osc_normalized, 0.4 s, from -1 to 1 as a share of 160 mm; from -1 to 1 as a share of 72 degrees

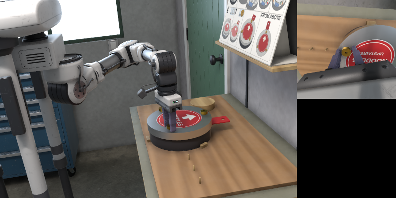R 568 -79 102, 1 1 -100, -28 96 1, 33. Base. Camera 426 -1020 564, 8 93 -35, 99 -12 -10

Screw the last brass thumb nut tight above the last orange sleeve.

[-0.002, 0.001, 0.002, -0.002, -0.002, 0.697, 0.39, 0.000, 0.000, 0.000]
